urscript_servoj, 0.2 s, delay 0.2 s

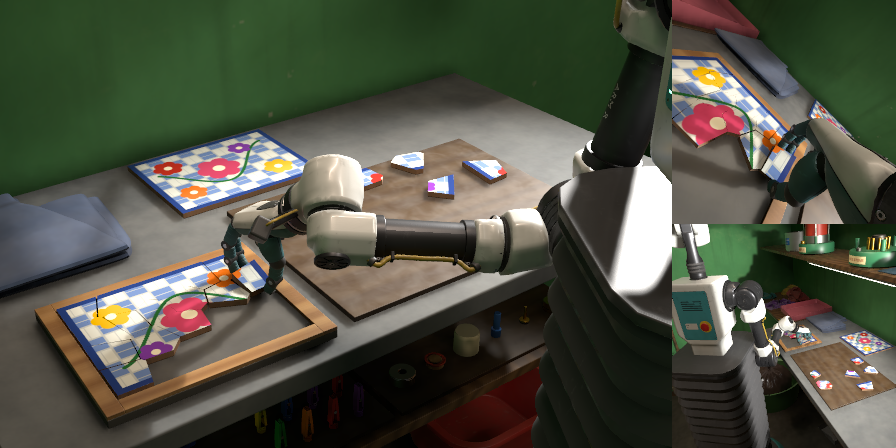R joints 6 4 91 -33 -65 53, 478 -346 888, 12 -13 -98, 68 -72 17, 46, tips 15 15 124, 24 76 125, 6 77 125, -10 42 56, -22 42 51. Torso joints 454. Base. Camera 446 771 1599, -6 -87 -49, -100 8 -1
servoj([0.1028, 0.0638, 1.5864, -0.5678, -1.1416, 0.9197])
rq_move(132)
set_thumb([0.015, 0.015, 0.124])
set_index([0.024, 0.076, 0.125])
set_middle([0.006, 0.077, 0.125])
set_ring([-0.010, 0.042, 0.056])
set_little([-0.022, 0.042, 0.051])
set_torso([0.454])
set_base([0.000, 0.000, 0.0000])

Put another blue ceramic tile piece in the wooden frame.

servoj([0.1045, 0.0665, 1.5770, -0.5668, -1.1348, 0.9237])
rq_move(172)
set_thumb([0.015, 0.024, 0.123])
set_index([0.023, 0.072, 0.124])
set_middle([0.006, 0.073, 0.124])
set_ring([-0.010, 0.042, 0.057])
set_little([-0.021, 0.042, 0.051])
